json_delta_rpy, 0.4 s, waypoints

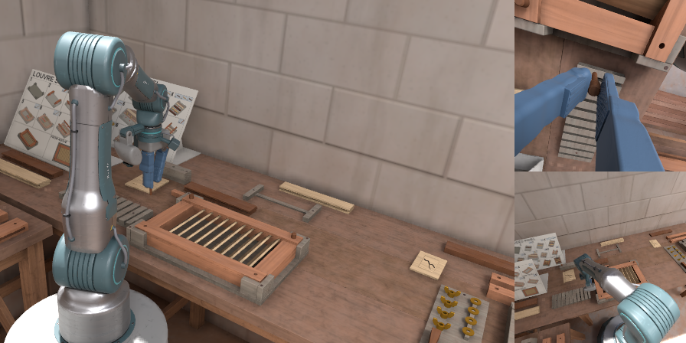R 411 26 135, 1 0 -100, -94 34 -1, 12. Base. Camera -753 -432 761, 90 12 -42, 18 -98 10

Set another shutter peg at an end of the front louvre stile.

{"arm": {"position": {"x": -95.3, "y": -22.5, "z": -5.9}, "rotation": {"roll": -0.3, "pitch": 0.7, "yaw": 0.0}, "grip": 0.08}, "base": {"forward": 0.1, "left": 0.1, "turn_left": 0.0}}
